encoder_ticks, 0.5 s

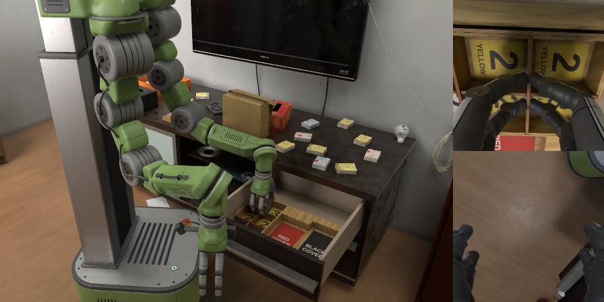R joints 42 -22 40 93 121 146 -11, 318 -415 545, 0 0 -100, 0 100 0, 126, tips 18 -74 147, 18 74 147, -18 74 147, -18 -74 147. L joints -18 3 12 66 150 97 47, 445 79 366, 0 0 -100, 52 85 0, 0, tips 19 7 145, 18 -6 145, -18 -7 145, -18 7 146. Torso joints 435. Base. Camera 405 -1143 1271, -7 88 -47, 100 8 0
2531,1802,2504,3109,3430,3709,1923,126,18,-74,147,18,74,147,-18,74,147,-18,-74,147,1844,2083,2181,2804,3759,3154,2583,0,19,7,145,18,-6,145,-18,-7,145,-18,7,146,435,0,0,2048

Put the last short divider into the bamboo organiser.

2531,1802,2506,3109,3429,3711,1922,126,18,-74,147,18,74,147,-18,74,147,-18,-74,147,1845,2084,2178,2802,3762,3147,2585,2,19,10,146,18,-9,146,-18,-9,146,-18,10,146,435,0,0,2048
